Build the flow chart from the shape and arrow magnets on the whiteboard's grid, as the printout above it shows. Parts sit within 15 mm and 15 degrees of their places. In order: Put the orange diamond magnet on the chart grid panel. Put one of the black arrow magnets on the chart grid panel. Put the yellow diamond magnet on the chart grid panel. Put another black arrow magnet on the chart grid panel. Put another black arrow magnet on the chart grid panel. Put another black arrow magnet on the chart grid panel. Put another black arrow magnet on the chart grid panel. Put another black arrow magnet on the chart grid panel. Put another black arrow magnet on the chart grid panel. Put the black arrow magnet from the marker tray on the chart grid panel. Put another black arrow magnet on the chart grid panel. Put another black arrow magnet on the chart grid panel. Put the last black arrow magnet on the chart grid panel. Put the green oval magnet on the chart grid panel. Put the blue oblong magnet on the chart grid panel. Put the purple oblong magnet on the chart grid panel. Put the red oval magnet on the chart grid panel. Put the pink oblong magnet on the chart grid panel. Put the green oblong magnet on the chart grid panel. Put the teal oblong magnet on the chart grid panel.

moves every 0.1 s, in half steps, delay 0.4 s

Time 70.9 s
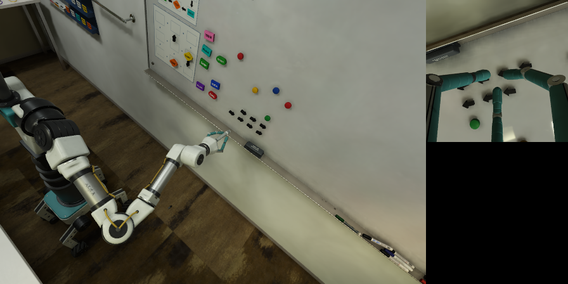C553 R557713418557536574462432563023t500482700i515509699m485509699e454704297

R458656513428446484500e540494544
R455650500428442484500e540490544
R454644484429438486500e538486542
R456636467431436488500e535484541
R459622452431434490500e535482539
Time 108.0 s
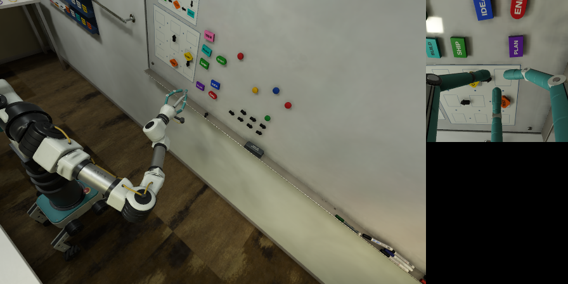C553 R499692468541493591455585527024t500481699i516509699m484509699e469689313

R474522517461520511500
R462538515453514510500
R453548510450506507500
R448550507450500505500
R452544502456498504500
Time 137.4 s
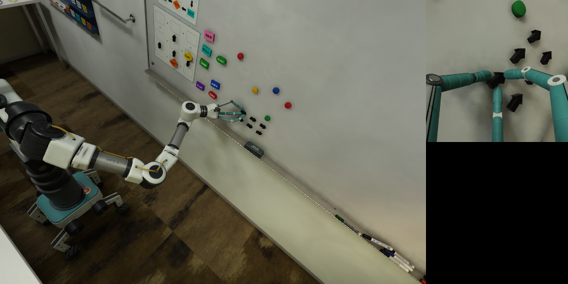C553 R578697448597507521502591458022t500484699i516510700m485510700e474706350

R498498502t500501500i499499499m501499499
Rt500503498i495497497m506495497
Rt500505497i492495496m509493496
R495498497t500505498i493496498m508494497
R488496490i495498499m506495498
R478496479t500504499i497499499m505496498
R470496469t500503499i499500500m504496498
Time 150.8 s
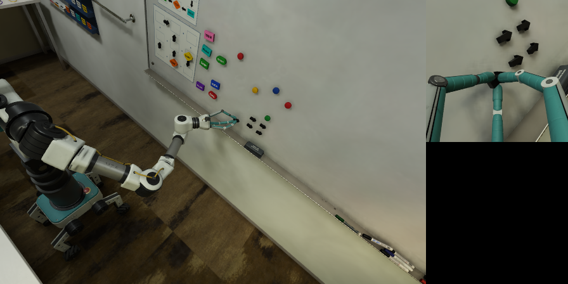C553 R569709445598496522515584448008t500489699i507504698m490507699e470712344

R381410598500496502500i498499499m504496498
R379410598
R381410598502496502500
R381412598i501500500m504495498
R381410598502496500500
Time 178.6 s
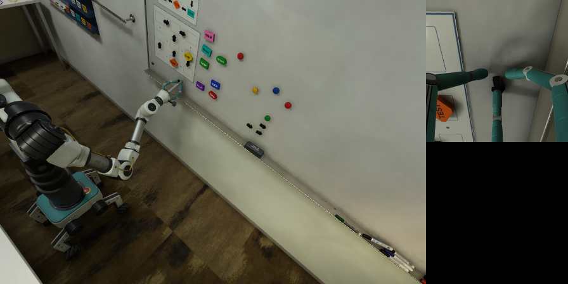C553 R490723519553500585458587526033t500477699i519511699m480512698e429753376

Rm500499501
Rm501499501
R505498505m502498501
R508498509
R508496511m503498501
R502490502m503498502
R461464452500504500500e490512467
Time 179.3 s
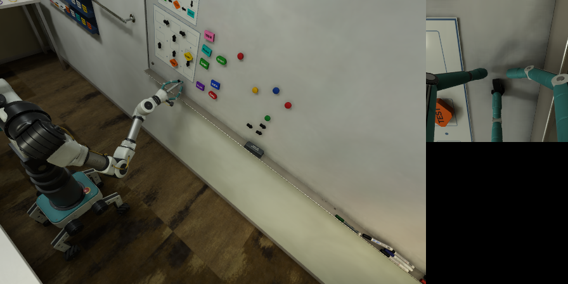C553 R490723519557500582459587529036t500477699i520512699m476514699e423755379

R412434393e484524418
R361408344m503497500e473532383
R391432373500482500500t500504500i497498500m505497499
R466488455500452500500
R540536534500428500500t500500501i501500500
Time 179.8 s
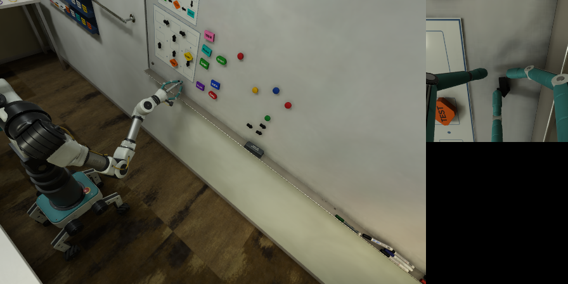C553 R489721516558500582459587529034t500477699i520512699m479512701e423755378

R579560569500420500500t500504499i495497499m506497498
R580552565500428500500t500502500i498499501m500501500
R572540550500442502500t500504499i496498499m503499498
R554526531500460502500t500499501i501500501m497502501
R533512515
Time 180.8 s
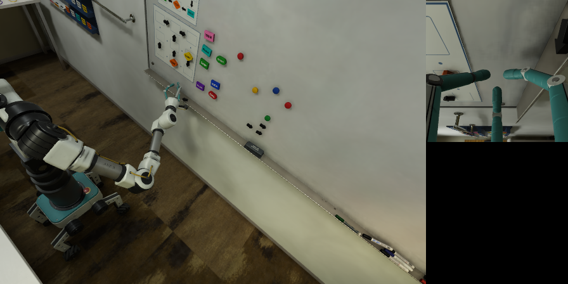C553 R485723513505500600450587503023t500482700i516509700m485509700e459730353

R499496492493508519500t500497500i503502500m497502500
R500494486487516541500
R500490476479530569500
R501488469475542592500
R500486464476552606500
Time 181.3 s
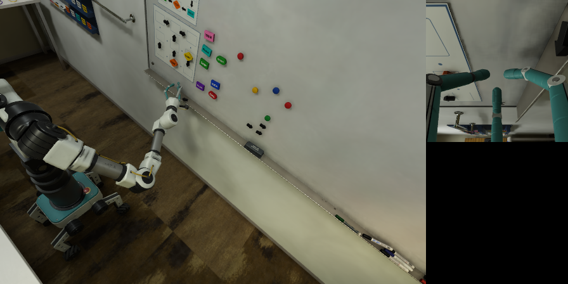C553 R486723513504500600449586502026t500480700i517510700m483510700e460729353

R502484463478560609500e482522538
R502486463480568609500
R504488465484574606500
R506488464487580602500
R508488466490586595500
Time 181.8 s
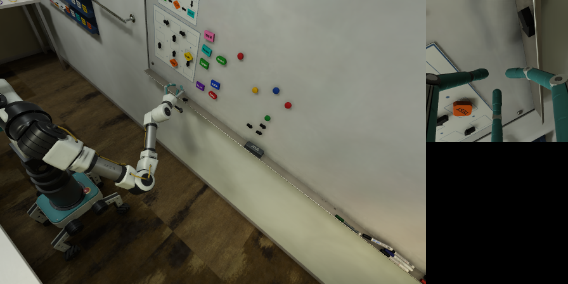C553 R488723508522521595413549509030t500478700i519511700m481511700e460729351

R509490468492586585500
R507490472495582574500
R506492477496570558500
R503492483497554541500
R502496489496534525500
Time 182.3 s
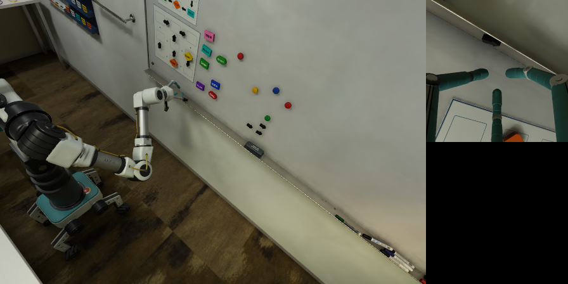C553 R491723500540553575417486554030t500478700i519511700m481511700e455734368

R499496494
hold
hold
hold
R499500504498504502500
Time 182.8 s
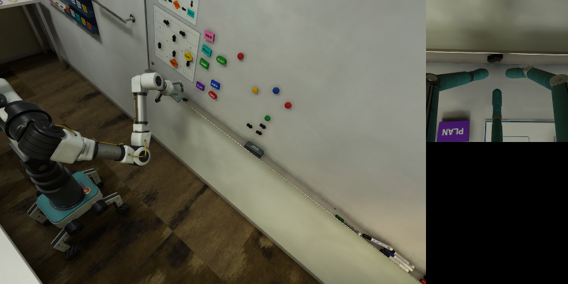C553 R493723495545570555455465582030t500478700i519511700m481511700e449733387

R512510524490522514500
R526522544480544528500
R535530559472558535500
R531530560471560533500
R519518539479544522500
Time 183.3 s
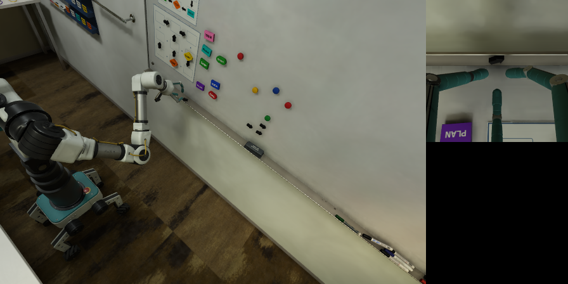C553 R493723494545571553457465583030t500478700i519511700m481511700e449732389

hold
hold
R500498498
hold
hold
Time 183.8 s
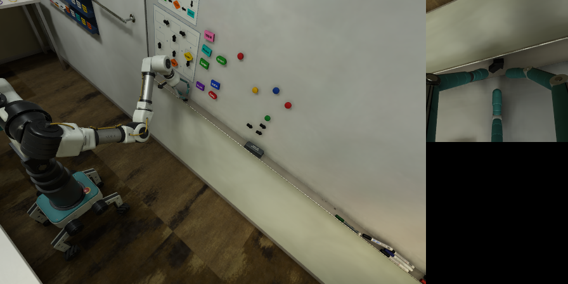C553 R499730503543587525495475597030t500478700i519511700m481511700e445718411

hold
R504516510500502500500
R511532516500504500500
R511542516
R506538509
R500528502
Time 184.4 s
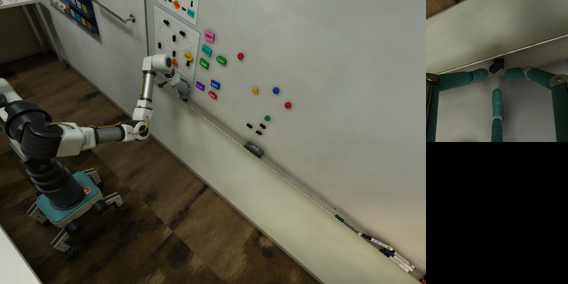C553 R499730503543587524497475597030t500478700i519511700m481511700e445717413

R498518500
R498508500
hold
Rt500503500i497498500m503498500
Rt500505500i495497500m505497500
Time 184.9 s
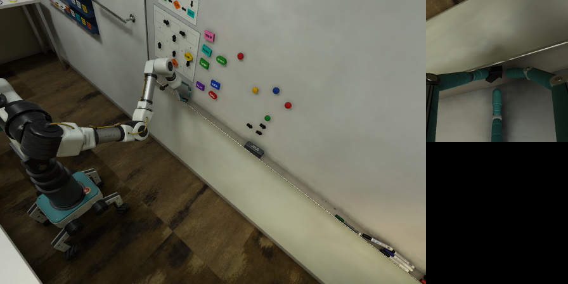C553 R501738505543587523499475597030t500478700i519511700m481511700e444718413

Rt500505500i495497500
Rt500505500i495497500m505497500
Rt500503499i495497498m504497498
Rt500507497i491494496m508495496
R498496500t500504498i495495497m504498498
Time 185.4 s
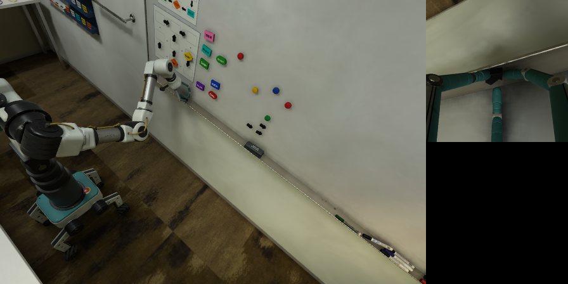C553 R501738505543587523499475597021t500483700i515509700m485509700e444719413

R496488499t500503499i498495499m501500500
R496476499m499501501
R496466499m499500500
R498460500
R498468500
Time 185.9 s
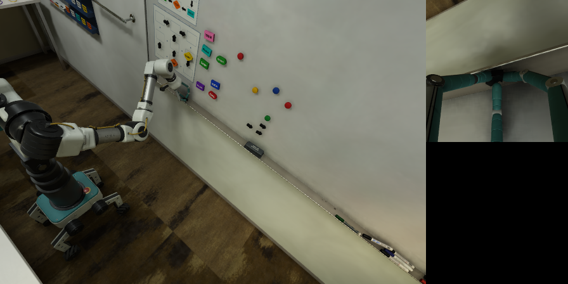C553 R501739505543587523499475597012t500486699i511509699m492505697e444719413

hold
hold
hold
hold
R498498502498514500500
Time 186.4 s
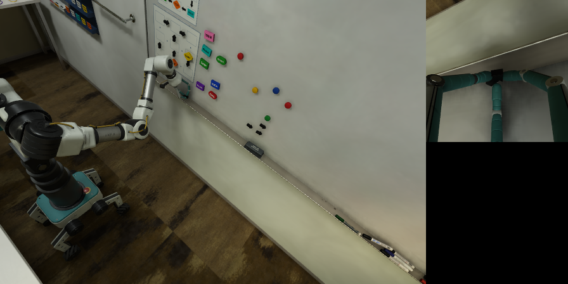C553 R501733505543587523499475597014t500486699i513508699m491505697e444717414

R499500506498530502500
R502502512499552504500
R503504516499568504500
R505506515498574500500
R502506514499572496500
R502504512499560494500
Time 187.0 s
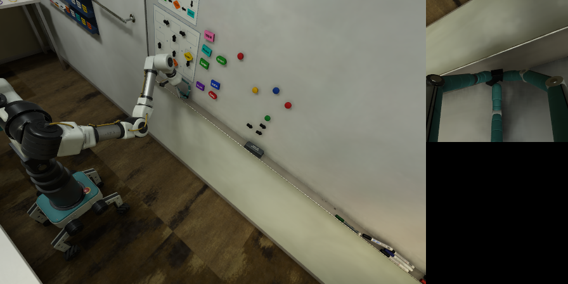C553 R501733505544588518508476597014t500486699i513508699m491505697e443715416

R501504508501546494500
R499510504501528496500
R498518500
R498520500
R498516498
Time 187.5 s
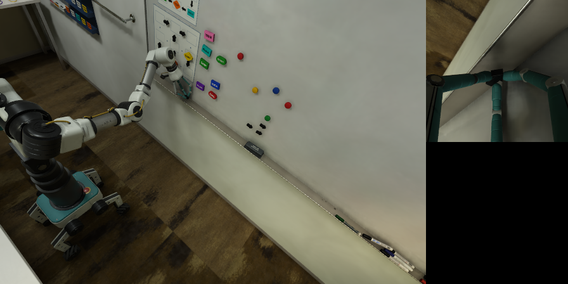C553 R503735507547588496551477583014t500486699i513508699m491505697e436703430

R498508498
hold
hold
hold
hold
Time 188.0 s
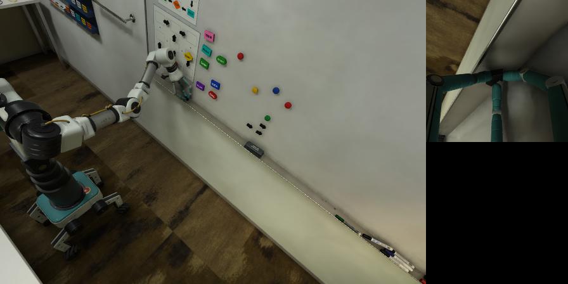C553 R503738507548587492558475578014t500486699i513508699m491505697e433700432

hold
hold
R495498497
hold
hold
R498498498
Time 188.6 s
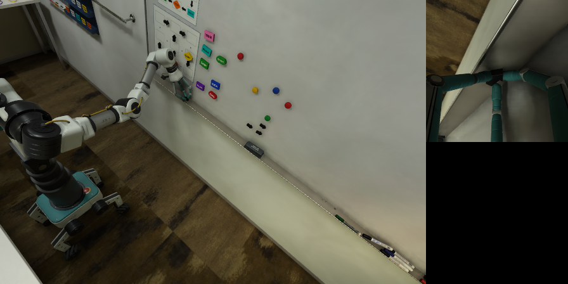C553 R503738507548587492558475578014t500486699i513508700m491505697e433701432

Rt500502500i496494498
hold
Ri497496498
Rt500501499i499499499
Rt500500499i501501500
Rt500499500i501501500m499501500
Rt500498500i502501500m498501500
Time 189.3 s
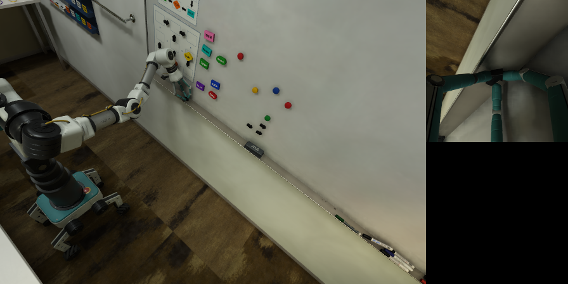C553 R503739507548587492558475578014t500485699i513508699m491505697e433701432

Rt500497500i503501500m497502500
Rt500493500i506503500m494504500
Rt500492501i507503501m493504502
Rt500492502i507504501m494504502
Rt500493501i506504501m496502501
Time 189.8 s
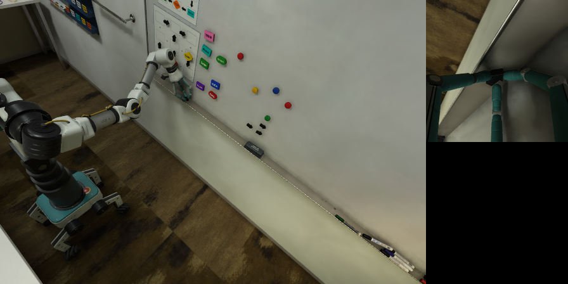C553 R503739507548587492558475578017t500484699i514509699m489506697e433701432

Rt500493501i506504501
R498496500t500494501m499501500
R496490499i505504501
R493472495t500498501i500502500m501500500
R488448492t500505499i492498498m506496498
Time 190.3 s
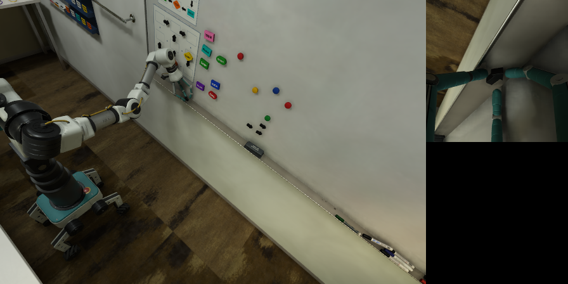C553 R503738507548587492557475578031t500477699i519510699m481511699e433701432

R483420483t500508498i489495497m508495498
R477408476t500507498m507496498
R480426479t500498501i506503502m494503502
R487456486
Rm493504502
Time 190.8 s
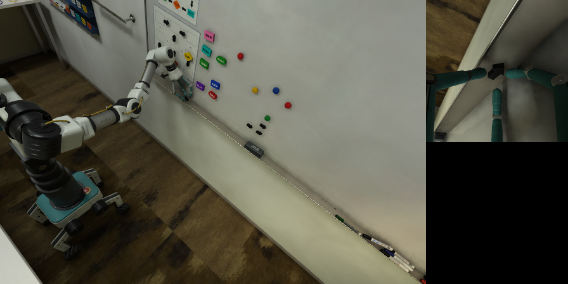C553 R502734506548587492558475578027t500477699i517510698m484509698e434700432

R496494499
hold
hold
hold
R497498496497486507500t500502500i498499500m503499500
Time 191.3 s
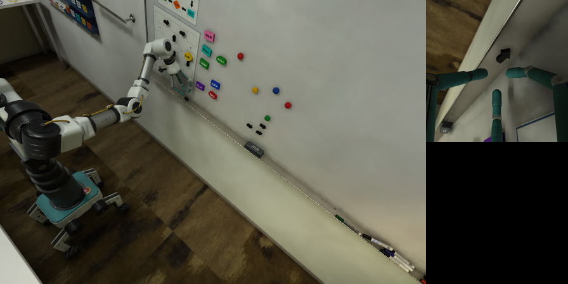C553 R500723503548587492558475578033t500477699i520511699m480511699e435699432

R497500492494470513500i497499499m503499499
R497502484492444522500t500506499i492496498m508495498
R497504480490424526500t500503500i497499500m502499500
R498504478491410528500t500503499i497498499m503498499
R499506480493404528500t500499500i502501501m498501501e552516448
R499506482498402523500t500499501
R502506486501400520500t500499501
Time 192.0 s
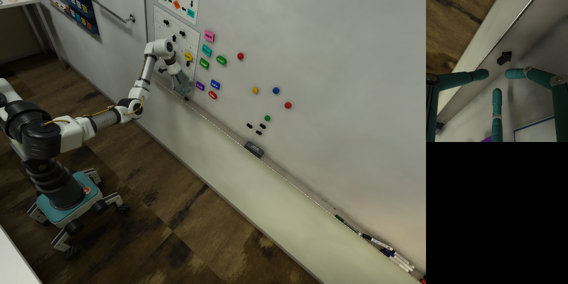C553 R499724503544590496548481586025t500480699i516510698m484509699e437700430

R504508487507400515500
R507506491510400512500
R509508494516400509500
R514510498521400504500
R516512499526402499500
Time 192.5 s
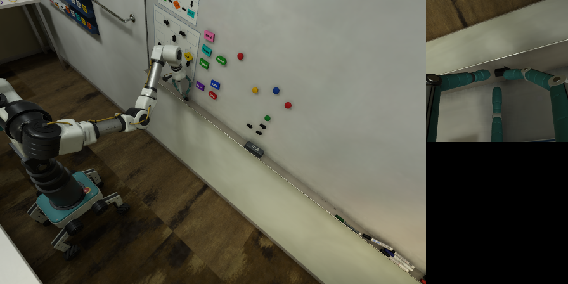C553 R498726500524596514488488599024t500481700i516509699m484509699e447705420

R516512501530404497500
R517510503532410494500
R515508505531420493500
R513506506529434491500
R509504505525450492500
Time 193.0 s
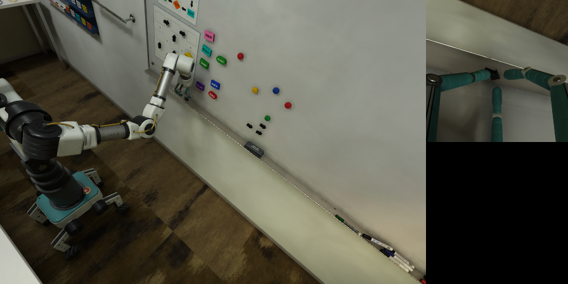C553 R500728500501594533429477566024t500481700i516509699m484509699e455706410

R504502501515470493500
hold
hold
hold
hold
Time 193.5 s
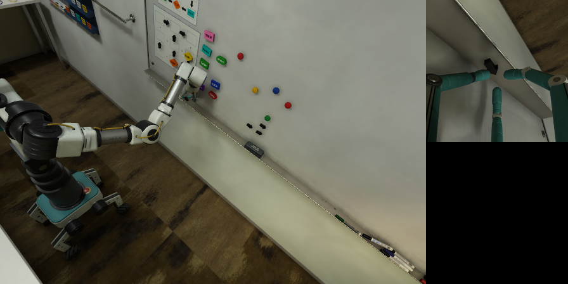C553 R502730502483586547405472515024t500481700i516509699m484509699e460705403

R506514509
R511532516
R511542516
R506540509
R500528502502500500500
R496518501
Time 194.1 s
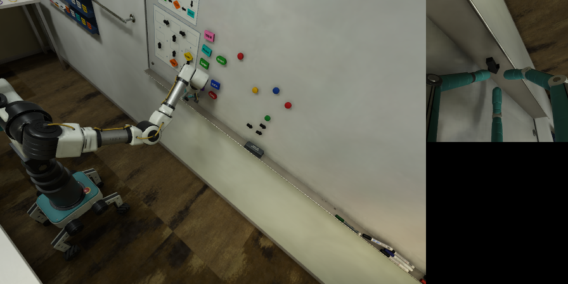C553 R502731503481585549404474509024t500481700i516509699m484509699e461705402

hold
hold
hold
Rt500504500i496497500m504498500
Ri492495500
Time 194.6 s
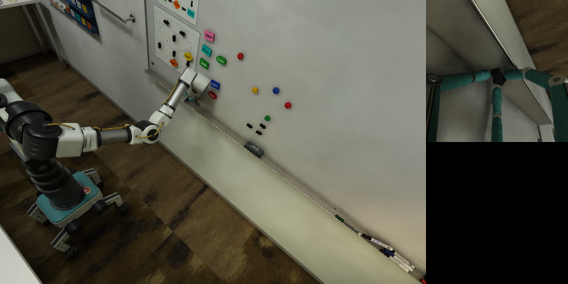C553 R504738505481585549404473508024t500481700i516509699m484509699e460706403

Rt500504500i497498500m504498500
Rt500499500m504498500
Rm504498500
Rt500503499i494497498m503498498
Rt500508498i490494497m507496497
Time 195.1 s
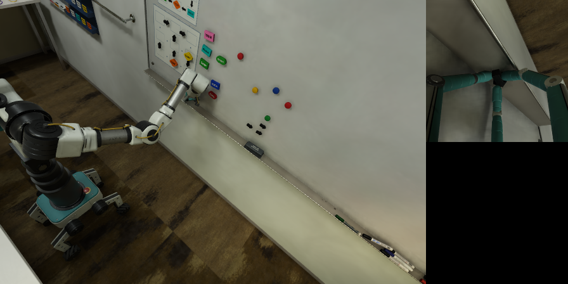C553 R504739505481585549404473508016t500485699i512507699m487508699e460706403

hold
R498492498t500505499i493496498m504497499
R498484498t500503499i494496498m502499499
R496472499t500504499
R496460499m501499500
R496462499i497495498
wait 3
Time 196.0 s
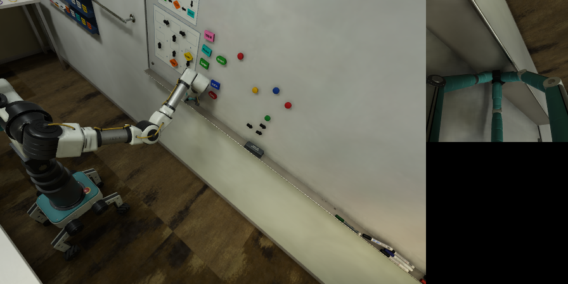C553 R504737505481585549404473508009t500487699i509507699m493504697e460705403

hold
Ri497494498m501500499
R494494501502498498500
R472482505514494487500
R446468507528486475500
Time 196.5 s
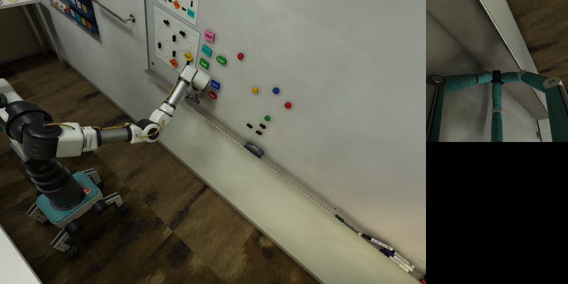C553 R504733505481585549404473508008t500487699i509507699m493504698e460703404

R418450516547478457500
R397434526561472443500t500505498i496492498m501500500e461628426
R383424541571470431500t500506498i495491497m503499499e445628428
R380418556575470420500t500507498i494491497e434620438
R382414567578472411500m502498500e426606450
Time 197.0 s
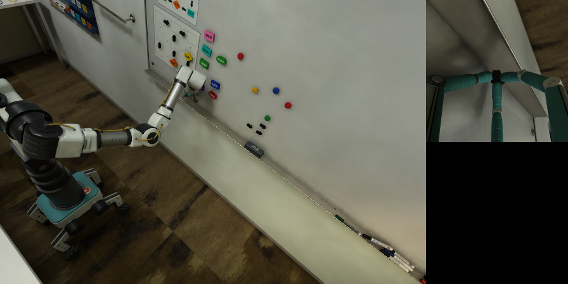C553 R501731506484583554403478504008t500487699i509507699m494504697e460708401

R386414579577476405500e421594467
R397418585575482406500m501499500e418580486
R410424587568488411500e421564504
R427438580558494423500e432546518
R445452568546498437500e445528524
